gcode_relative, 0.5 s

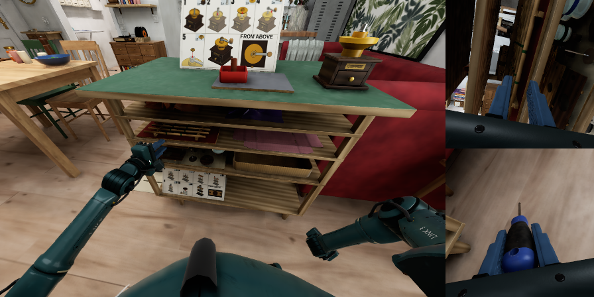R 310 -503 236, 23 -63 -74, -94 -34 -1, 33. L 596 181 638, 93 -35 -13, -13 2 -99, 22. Base. Head -6 40. Camera 114 -9 1008, 76 -8 -64, -11 -99 0

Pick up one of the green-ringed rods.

T1 G91 G1 X0.0 Y0.0 Z0.0 A0.0 B0.0 C0.0 S0.0
T2 G91 G1 X-0.2 Y0.3 Z-0.2
M100 (base) -12.1 -51.7 0.0
